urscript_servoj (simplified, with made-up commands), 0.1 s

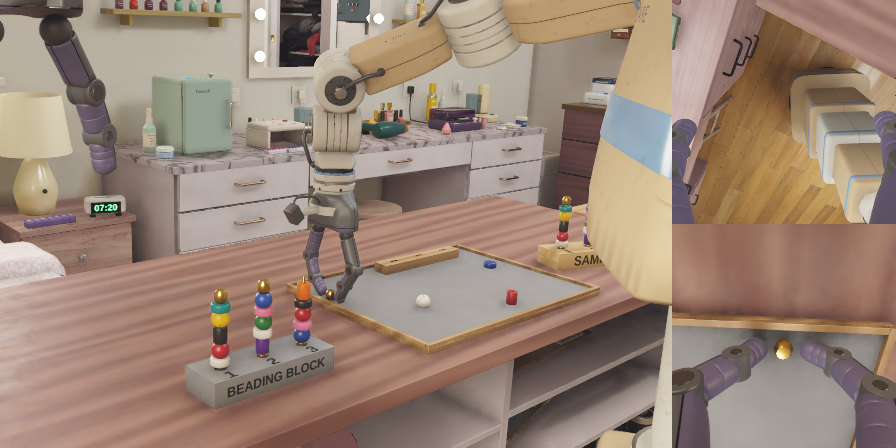R joints 80 22 -117 40 -62 16 142, 487 -361 24, 0 0 -100, 88 -47 0, 23, tips 0 -20 146, 0 20 146. L joints 124 23 -122 79 -80 34 -131, 454 281 307, 0 0 -100, 0 -100 0, 126, tips 0 75 146, 0 -74 147. Torso joints 630. Base. Camera 95 687 410, 34 -91 -25, -93 -36 4
right: servoj([1.3968, 0.3870, -2.0450, 0.7024, -1.0757, 0.2855, 2.4853])
right: rq_move(208)
right: set_thumb([0.000, -0.020, 0.146])
right: set_index([0.000, 0.020, 0.146])
left: servoj([2.1710, 0.4095, -2.1366, 1.3705, -1.3924, 0.5874, -2.2841])
left: rq_move(0)
left: set_thumb([0.000, 0.075, 0.146])
left: set_index([0.000, -0.074, 0.147])
set_torso([0.630])
set_base([0.000, 0.000, 0.0000])

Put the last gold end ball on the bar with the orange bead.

right: servoj([1.3971, 0.3879, -2.0445, 0.7039, -1.0758, 0.2845, 2.4858])
right: rq_move(224)
right: set_thumb([0.000, -0.016, 0.146])
right: set_index([0.000, 0.015, 0.146])
